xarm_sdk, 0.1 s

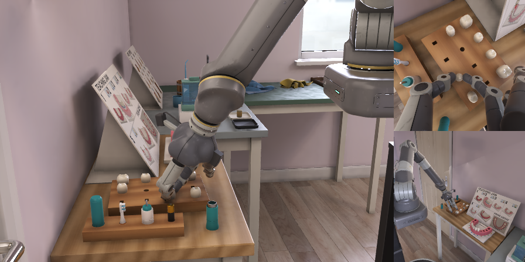R 537 183 51, 41 -24 -88, -43 -90 5, 13, tips 0 -20 176, 30 120 161, 0 17 178, -30 120 161. Base. Camera 410 1018 435, 8 -96 -28, -100 -8 -2
arm.set_servo_cartesian([536.5, 183.2, 51.5, 176.8, -28.2, -24.2])
arm.set_gripper_position(72)
arm.move_thumb(0.0, -19.5, 175.5)
arm.move_index(30.3, 119.8, 161.1)
arm.move_middle(0.0, 16.7, 177.6)
arm.move_ring(-30.3, 120.4, 160.9)
base.move(0.0, 0.0, 0.0)

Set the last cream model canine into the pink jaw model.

arm.set_servo_cartesian([536.5, 183.1, 51.1, 176.8, -28.1, -24.2])
arm.set_gripper_position(0)
arm.move_thumb(0.0, -13.6, 173.7)
arm.move_index(30.3, 111.8, 167.1)
arm.move_middle(0.0, 8.1, 174.8)
arm.move_ring(-30.3, 110.3, 167.9)
base.move(0.2, 0.0, 0.0)
